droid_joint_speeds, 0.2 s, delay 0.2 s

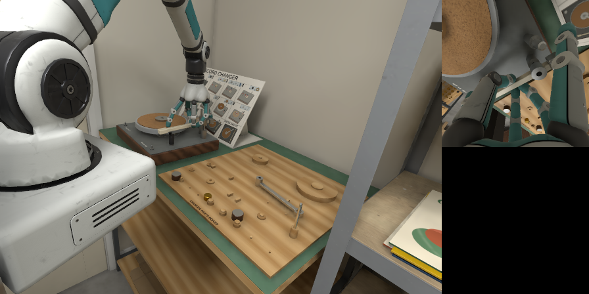R joints -16 44 84 0 52 127, 653 167 118, 0 0 -100, -37 -93 0, 9, tips 0 -12 146, 100 -33 140, 7 11 146, -7 11 146, -89 -29 145. Torso joints 755. Base. Camera -91 -349 436, 81 43 -41, 50 -86 8

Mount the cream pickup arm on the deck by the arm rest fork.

[0.00, 0.04, 0.00, 0.00, -0.04, 0.00, 1.00, 0.000, 0.000, 0.000, 0.000, 0.000, 0.000, 0.000, 0.000, 0.000, 0.000, 0.000, 0.000, 0.000, 0.000, 0.000, 0.000, 0.000, 0.000, 0.00]
